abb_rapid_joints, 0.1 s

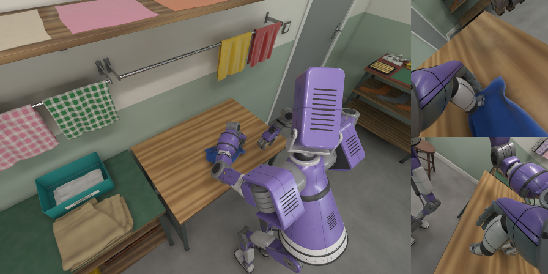R joints 65 78 -54 128 101 -58 -49, 337 -196 113, 0 0 -100, 4 100 0, 41, tips 14 19 124, 21 75 125, 4 75 125, -13 75 122. L joints 73 1 -56 72 55 -78 -37, 480 -109 15, 0 18 -98, -1 98 18, 1, tips 16 -43 120, 20 -59 123, 4 -60 123, -12 -62 122. Torso joints 435. Base. Camera -60 556 1052, 53 -39 -75, -57 -82 2
T_ROB_R: MoveAbsJ [65.4,77.6,-54.5,127.5,101.3,-58.5,-49.4], vmax, fine, tool0;
T_ROB_R: g_MoveTo 41.0;
T_ROB_R: Set_thumb [14.4,19.1,124.4];
T_ROB_R: Set_index [20.9,75.0,125.2];
T_ROB_R: Set_middle [3.8,75.3,125.5];
T_ROB_R: Set_ring [-12.6,75.4,121.6];
T_ROB_L: MoveAbsJ [73.0,1.3,-56.3,71.8,55.1,-78.2,-37.1], vmax, fine, tool0;
T_ROB_L: g_MoveTo 1.5;
T_ROB_L: Set_thumb [16.0,-43.0,119.7];
T_ROB_L: Set_index [20.0,-58.9,123.1];
T_ROB_L: Set_middle [4.0,-60.1,122.6];
T_ROB_L: Set_ring [-12.5,-61.7,121.6];
Set_torso [435.3];
Set_base [0.0,0.0,0.0];

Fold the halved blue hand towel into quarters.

T_ROB_R: g_MoveTo 40.8;
T_ROB_R: Set_thumb [14.7,19.7,124.4];
T_ROB_R: Set_index [20.9,74.6,125.2];
T_ROB_R: Set_middle [3.9,74.6,125.4];
T_ROB_R: Set_ring [-12.6,75.1,121.6];
T_ROB_L: MoveAbsJ [73.0,1.4,-56.5,71.7,54.9,-78.3,-37.2], vmax, fine, tool0;
T_ROB_L: g_MoveTo 0.0;
T_ROB_L: Set_thumb [18.0,-61.0,111.7];
T_ROB_L: Set_index [20.2,-45.7,118.6];
T_ROB_L: Set_middle [4.0,-55.1,121.6];
T_ROB_L: Set_ring [-12.5,-57.7,121.6];
Set_base [0.1,0.0,0.0];
